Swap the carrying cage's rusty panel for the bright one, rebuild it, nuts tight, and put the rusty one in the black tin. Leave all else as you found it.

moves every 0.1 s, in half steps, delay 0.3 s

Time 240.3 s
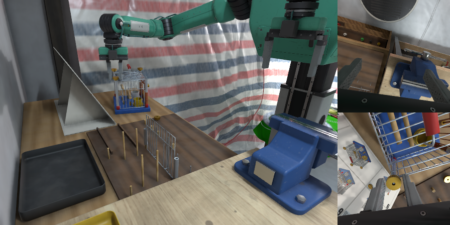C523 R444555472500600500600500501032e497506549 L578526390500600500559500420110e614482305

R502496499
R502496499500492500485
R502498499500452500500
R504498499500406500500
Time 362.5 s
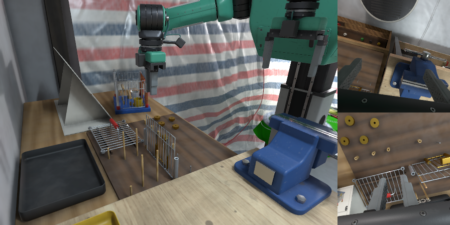C523 R485550415499600500543500410024e480499505 L578526390500600500559500420110e614482305

R462492596500508500500
R461490599500508500500
R462490596500506500500
R462492596503506501500
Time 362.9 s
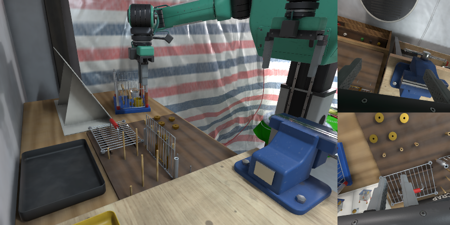C523 R476548436500600500537500407024e483496527 L578526390500600500559500420110e614482305

R462492596503508501500
R461494594500508500500
R465500589500508500500
R473510573500506500500
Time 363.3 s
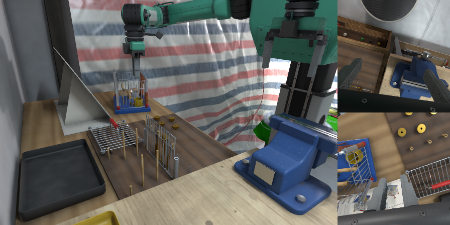C523 R467547458499600500532500405024e491490546 L578526390500600500559500420110e614482305

R484522546
R493526522
R499518504
R502504499501502502500
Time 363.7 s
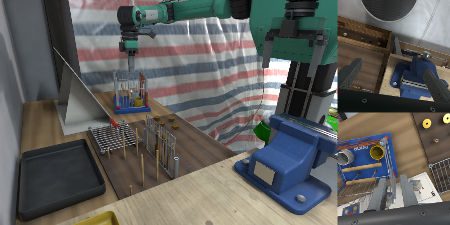C523 R460548476500600500527500404024e499486559 L578526390500600500559500420110e614482305

hold
hold
hold
hold
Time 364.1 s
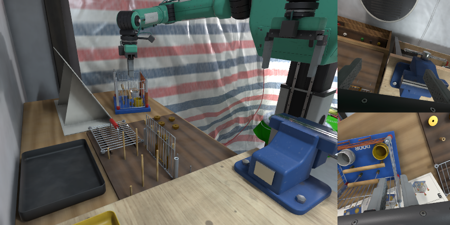C523 R459551477499600500527500404024e500486561 L578526390500600500559500420110e614482305

hold
R503498497
hold
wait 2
R504516499
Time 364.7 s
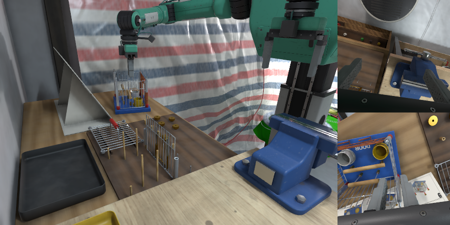C523 R459551477499600500527500404024e500486561 L578526390500600500559500420110e614482305

R504538499502500499500
R504548499
R504546499
R504542501
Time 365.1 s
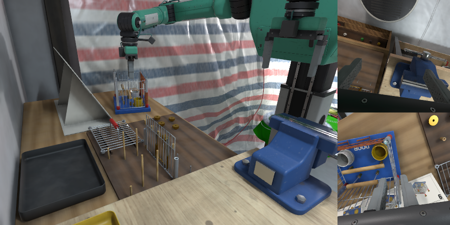C523 R459554477499600500527500404024e500486560 L578526390500600500559500420110e614482305

R504536501
R502520499500500500500
R502506499
hold
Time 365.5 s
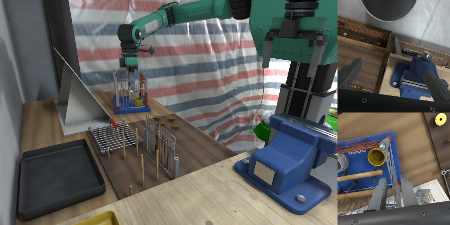C523 R460565477500600501527501404024e499489559 L578526390500600500559500420110e614482305

hold
R504496499500500500476
hold
hold
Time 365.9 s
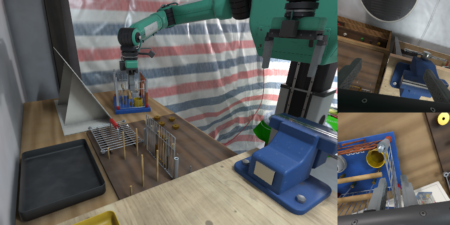C523 R460567477500600501527501404024e499490558 L578526390500600500559500420110e614482305

hold
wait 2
R502468499
R502436499
R502412499
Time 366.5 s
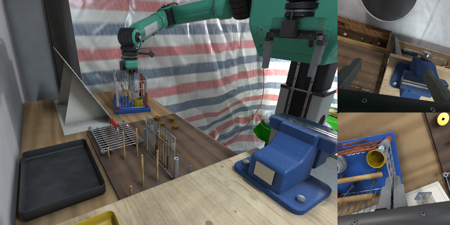C523 R460567477500600501527501404002e499490558 L578526390500600500559500420110e614482305

R504400499
R502392499
R502392499e495474498
R502394499
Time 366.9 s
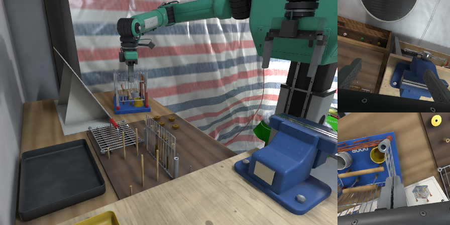C523 R460555476500600501527501404002e499488560 L578526390500600500559500420110e614482305

R504398499
R504418494500502500500
R504436486500506500500
R507460466500512500500
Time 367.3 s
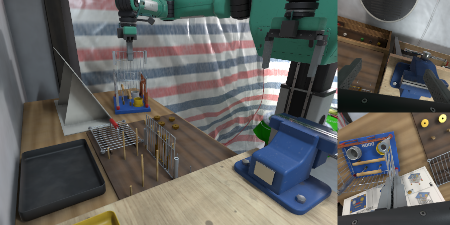C523 R459532476500600500527501404002e499482560 L578526390500600500559500420110e614482305

R513478440500520500500
R517496416501528502500
R519508402501532502500
R521514397500534500500
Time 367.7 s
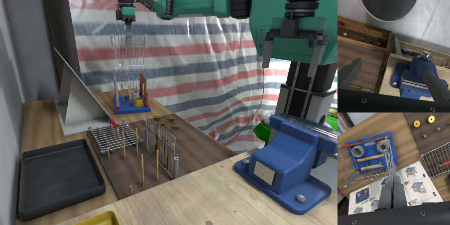C523 R460518473500600500522500402002e496481556 L578526390500600500559500420110e614482305

R521514397498536501500
R522514399498534501500
R520512400498534501500
R520512400498534501500e475508405
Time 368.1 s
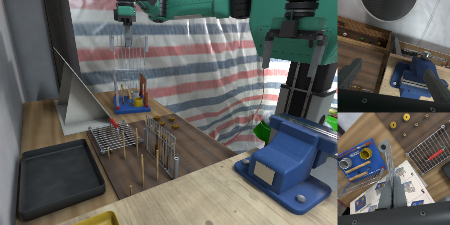C523 R463519452500600501498501400002e487485540 L578526390500600500559500420110e614482305

R521514397500536500500
R519514398500536500500
R519512398499534503500
R520512400499534503500
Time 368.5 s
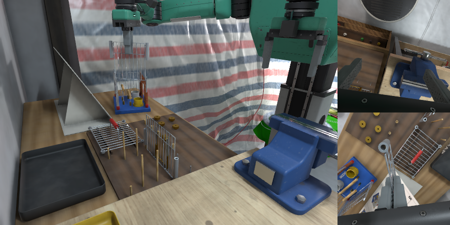C523 R467523430500600500472501404002e480488520 L578526390500600500559500420110e614482305

R521514397498536501500
R520514400498536501500
R519514398498534501500
R518514400499534503500
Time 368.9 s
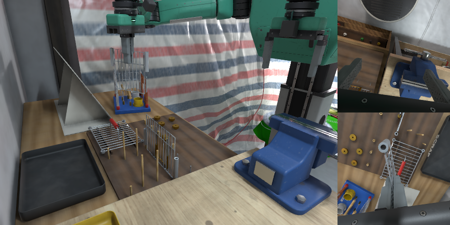C523 R471526407500600501447501415002e478490498 L578526390500600500559500420110e614482305

R518516400499534503500
R517520409498532501500
R515526423498528501500
R508536451498518501500
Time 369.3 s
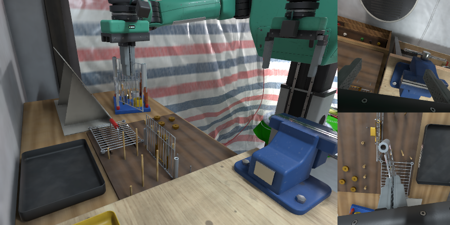C523 R474530384500600501426501432002e480491476 L578526390500600500559500420110e613482305

R503548480498508501500
R501568497
R501580502
R501572502
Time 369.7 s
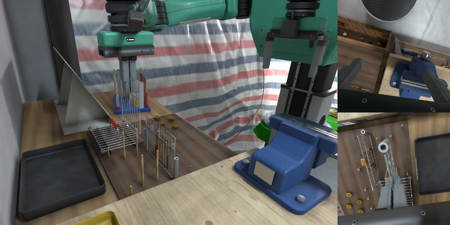C523 R477536367500600500414500448002e486493460 L578526389500600500559500420110e613482305

R501554502
R501528502
hold
hold
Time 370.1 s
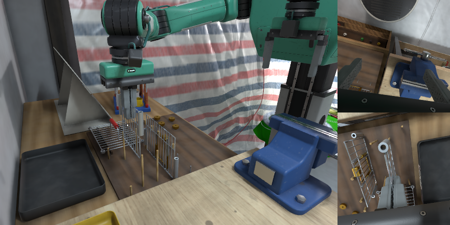C523 R477553367500600500414500449002e487500459 L578526390500600500559500420110e614482305

hold
hold
hold
R501498504
R502498506
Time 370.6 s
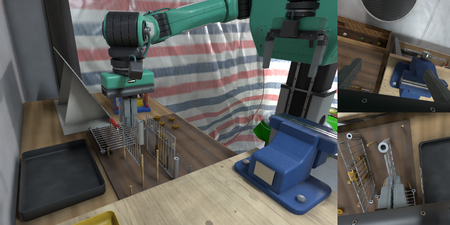C523 R477556367500600500414500449002e488502460 L578526390500600500559500420110e614482305

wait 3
R501500502
R501504502
R501506504
R503508503
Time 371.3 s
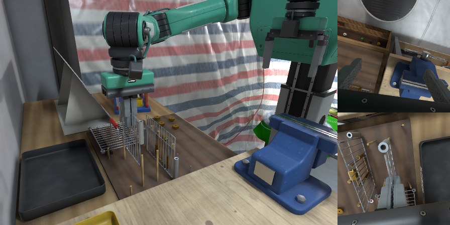C523 R477556367500600500414500449002e488502460 L578526390500600500559500420110e614482305

R503508503
R501508502
R501508502
R503508501
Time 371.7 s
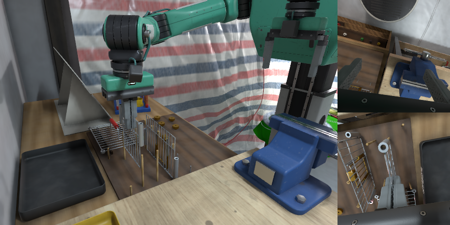C523 R477558367500600500414500449002e488503460 L578526390500600500559500420110e614482305

R503508503
R501508504
R501508504
R501508504
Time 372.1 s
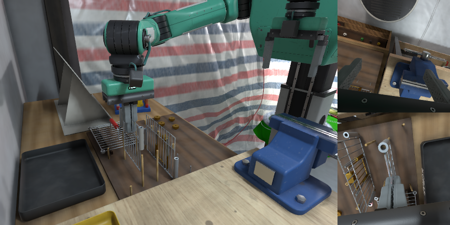C523 R477561367500600500414500449002e488504460 L578526390500600500559500420110e614482305

R503508501
R501508502
R501508502
R501508502
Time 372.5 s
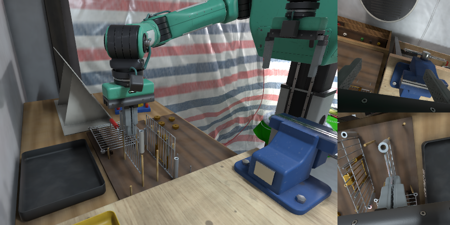C523 R477563368500600500414500449002e488505460 L578526390500600500559500420110e614482305

R503506501
R501510504
R501508502
R501508502
